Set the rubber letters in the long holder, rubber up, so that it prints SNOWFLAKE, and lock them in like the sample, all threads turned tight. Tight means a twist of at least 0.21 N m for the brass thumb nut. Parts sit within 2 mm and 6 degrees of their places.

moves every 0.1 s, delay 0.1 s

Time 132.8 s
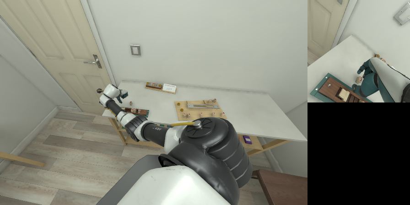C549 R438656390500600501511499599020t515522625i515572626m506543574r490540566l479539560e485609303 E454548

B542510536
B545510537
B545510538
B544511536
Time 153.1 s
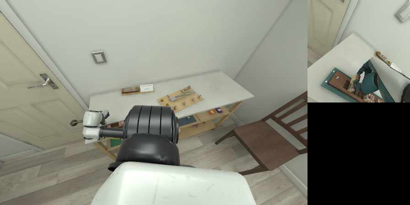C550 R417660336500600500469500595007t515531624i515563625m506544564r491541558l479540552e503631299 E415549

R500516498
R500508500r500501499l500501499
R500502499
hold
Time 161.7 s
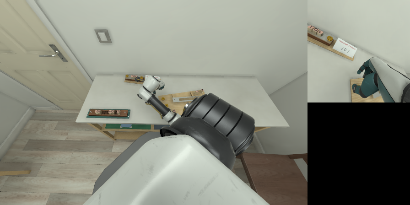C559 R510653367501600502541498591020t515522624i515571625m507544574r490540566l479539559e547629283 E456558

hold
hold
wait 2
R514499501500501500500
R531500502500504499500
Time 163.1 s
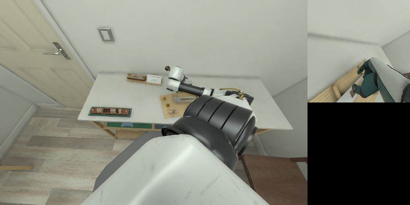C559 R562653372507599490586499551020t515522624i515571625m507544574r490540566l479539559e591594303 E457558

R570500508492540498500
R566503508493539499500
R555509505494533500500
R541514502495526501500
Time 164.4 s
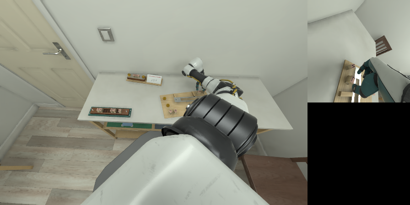C559 R597661375495597474598500481020t515522624i515571625m507544574r490540566l479539559e583593313 E457558

R499497498
hold
hold
R499498498
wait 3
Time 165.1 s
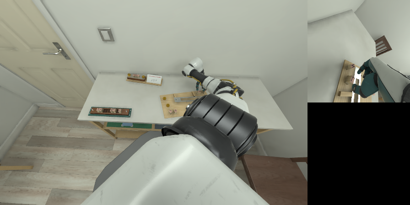C559 R597661375496597474598500481020t515522624i515571625m507544574r490540566l479539559e583592313 E457558

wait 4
R499506499
R498514499500499501500
R498517499
R498513499
R499506498
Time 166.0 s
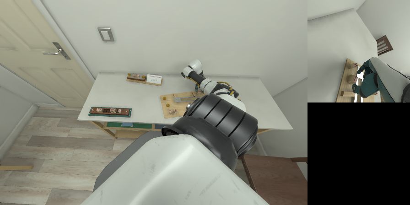C559 R597665375495596474598501482020t515522624i515571625m507544574r490540566l479539559e580596313 E457558

hold
hold
hold
R499498499t501504500i500496500
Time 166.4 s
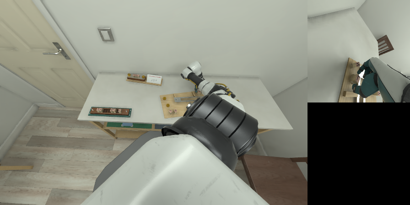C559 R597668375495596474598501482020t515522624i515571625m507544574r490540566l479539559e578598313 E457558

hold
hold
Rt500503500i500496500
Ri500496500
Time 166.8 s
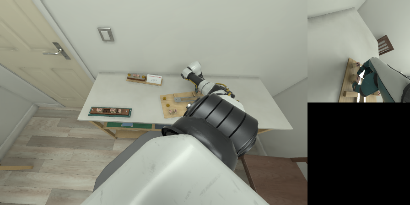C559 R597668375495596474598500482014t515526624i515567625m507544574r490540566l479539559e578598313 E457558

Rt500503500i500496500
Rt500503500i500496500
Rt500503500i500496500
Rt500501500i500498500
Rt500505499i501494498m500500499r500500498l500501499
Rt501510497i502490496m500500497r500500497l500500497
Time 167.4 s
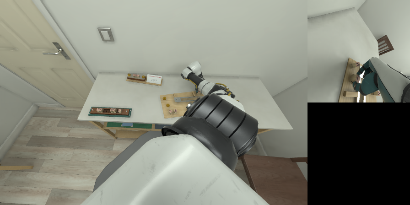C559 R597668375495596474598500482009t515529624i515563626m507544574r490540566l479539559e578598313 E457558

Rl501500497
R500490499t501512497i501490497m500500497r500500497l501501497
R500476499m500500497r500500497l501501498
R492466498501494499500t501511497m500500497r500500497l500500498
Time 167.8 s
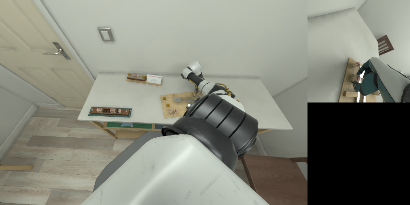C559 R597666375495596474598500482008t515530624i516562625m507544570r490540562l479540556e581595312 E457558

R476468495501483500500m500500497r500500497l500500498
R461474492500472500500
R447482489499462500500i502489497m500500497r500501497l500501498
R437488488499455500500
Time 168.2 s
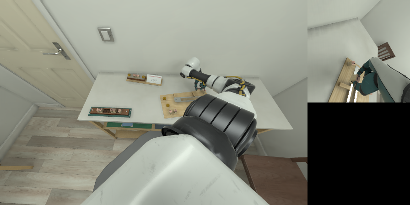C559 R590656374501597475600500501008t516530624i515562625m507544567r491540559l479540553e590584311 E457558

R432494486499450501500m500500497l500501498
R432495486499450501500m500501498r499501499
R432496486500449500500
R432496486500449500500
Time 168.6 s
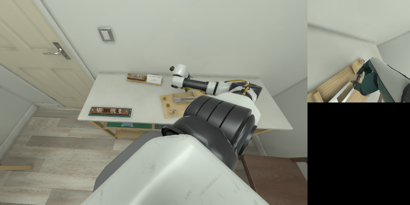C559 R566653369516596479580500561008t516530624i516562625m507544564r490541557l479541551e593588306 E457558

R433497485500449500500m500500499r500501499l500501500
R432498485500449500500
R433499484501450500500
R433499484501450500500
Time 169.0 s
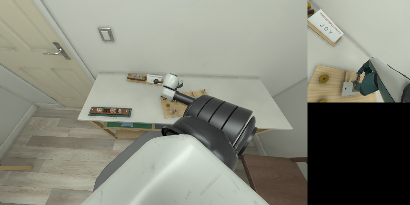C559 R541652364526596493524501597008t516530624i516562625m507545563r490542556l478542551e584609290 E457558

R433499484500449501500
R434499484500449501500
R435499484500449501500
R434500484500449501500
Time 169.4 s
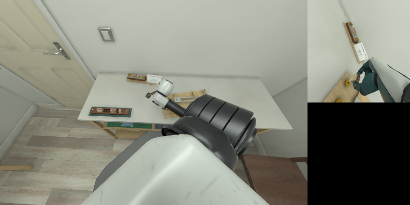C559 R516652359525596511458501591008t516530624i516562625m507545562r490542556l478542551e573621278 E457558

R434500484500450501500
R434500483500449501500
R434501483500449501500
R434501483499448501500
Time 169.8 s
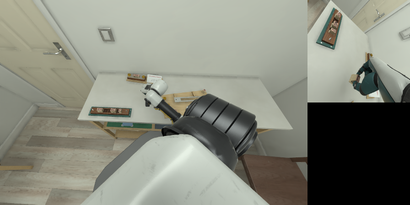C559 R492652352513596524411501545008t516530624i516562625m507545562r490542556l478542551e558628276 E457558

R435501483499449500500
R435501483499449500500
R436501483499450500500
R435502483499450501500
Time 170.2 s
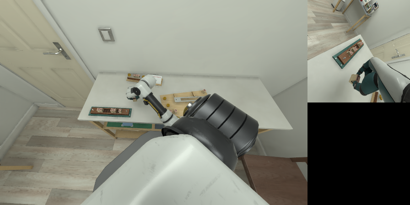C559 R467652346496596527402502479008t516530624i516562625m507545562r490542556l478542551e537630282 E457558

R435502483499449501500
R437502483499451500500
R442501484499455500500
R449502485499460500500
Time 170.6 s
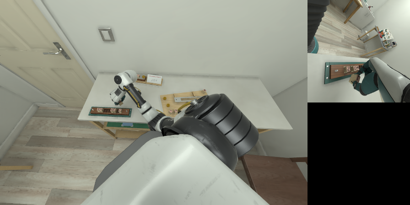C559 R439654338479597516442501418008t516530624i516562625m507545562r490542556l478542551e502620291 E457558

R455502486500464500500
R461503488500469500500
R468504489500475500500
R479505492500484500500
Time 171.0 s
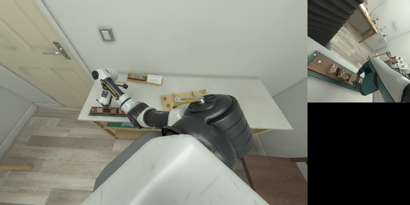C559 R424655334475597505480500402008t516530624i516562625m507545562r490542556l478542551e487609296 E457558

R490505495501492500500
R498502498501497500500
hold
R500498499
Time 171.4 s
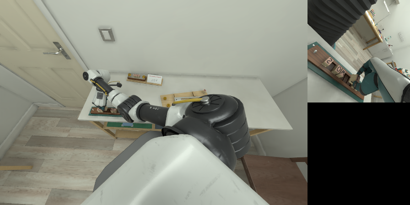C559 R419658332475597501496501400008t516530624i516562625m507545562r490542556l478542551e481601299 E457558

hold
hold
hold
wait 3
R501506498
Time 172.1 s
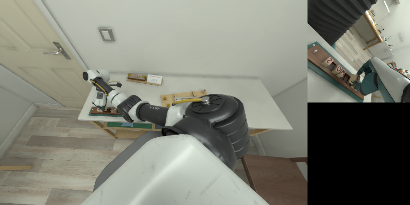C559 R418658332474597502496501400008t516530624i516562625m507545562r490542556l478542551e480601299 E457558

R501512498499500500500
R501514498
R500509499
R501505499
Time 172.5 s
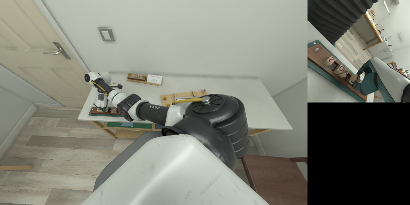C559 R419662332475597501496499400008t516530624i516562625m507545562r490542556l478542551e480600300 E457558

hold
hold
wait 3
R501499498
hold
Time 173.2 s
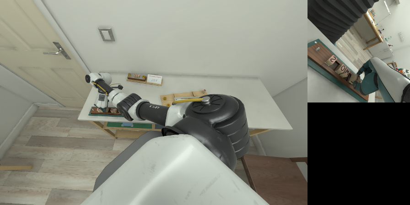C559 R419663332474597501496500400008t516530624i516562625m507545562r490542556l478542551e480599300 E457558

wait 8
R500499499
R499499499501500500500
R499501499
R499502499
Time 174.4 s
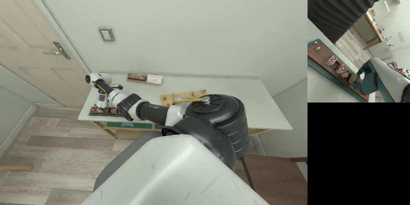C559 R419664332474597501496500400008t516530624i516562625m507545562r490542556l478542551e480600300 E457558

R500503499
R500503499
R501503498
R500503499
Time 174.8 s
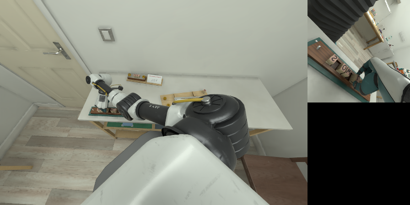C559 R419666332474597501496500400008t516530624i516562625m507545562r490542556l478542551e480599300 E457558

R500503499
R500503499
hold
hold
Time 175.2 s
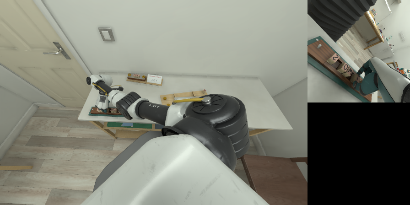C559 R419667332474597501496500400008t515530624i516562625m507545562r490542556l478542551e479598301 E457558

hold
Rt501508498i501491497
R500498498t500503499i500497499
Rt500499500i500501500
R500495498t500497500i500503500
R500483499t500496500i500505500
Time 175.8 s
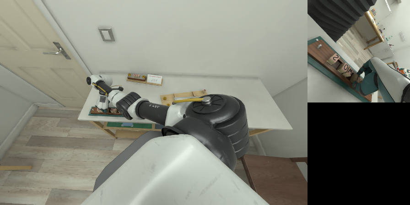C559 R419667332474597501496500400010t515529624i515563625m507545562r490542556l478542551e479598301 E457558

R502472500500502500500t500490500i500511500m500499505r500498503l500500502
R511470503499511499500t500492500i500509500m500498507r500498506l501498505
R523478506497520498500i500505500m500498508r500500505l501497504
R532483510495527498500m499500506r500500503l500498504
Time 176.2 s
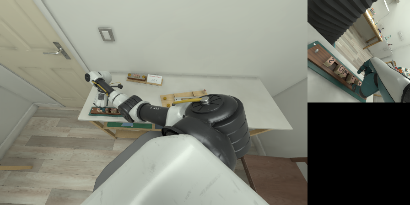C559 R420659332475597502491500400022t515521624i515573625m507543567r490541559l478541553e482603298 E457558

R539486514494534499500m499501504r500500502l500500503
R545489516493541499500m500501503r500500502
R553492518492547499500r500500502l500500502
R559492519492552501500m500500501r500500502
